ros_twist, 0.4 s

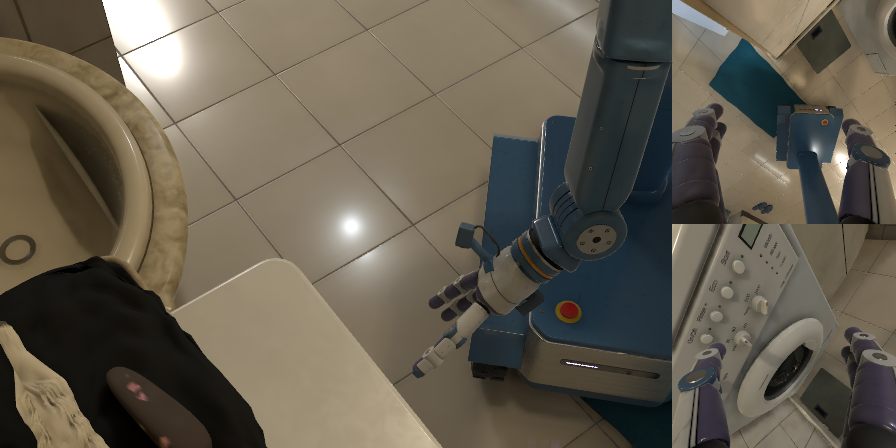R 596 -336 761, 33 -62 -71, -86 11 -50, 126, tips 0 -75 146, 12 74 147, -12 74 147. L 546 225 888, 0 0 -100, 0 -100 0, 126, tips 0 75 145, 12 -74 147, -12 -74 147. Camera 1151 -347 1736, -58 -11 -81, -18 98 -1

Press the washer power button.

right_twist: {linear: {x: 0.010, y: -0.010, z: -0.001}, angular: {x: -0.10, y: 0.01, z: 0.14}}
right_gripper: {position: 0.126}
right_thumb: {thumb_x: 0.000, thumb_y: 0.000, thumb_z: 0.000}
right_index: {index_x: 0.000, index_y: 0.000, index_z: 0.000}
right_middle: {middle_x: 0.000, middle_y: 0.000, middle_z: 0.000}
left_twist: {linear: {x: 0.000, y: 0.000, z: 0.000}, angular: {x: 0.00, y: 0.00, z: 0.00}}
left_gripper: {position: 0.126}
left_thumb: {thumb_x: 0.000, thumb_y: 0.000, thumb_z: 0.000}
left_index: {index_x: 0.000, index_y: 0.000, index_z: 0.000}
left_middle: {middle_x: 0.000, middle_y: 0.000, middle_z: 0.000}
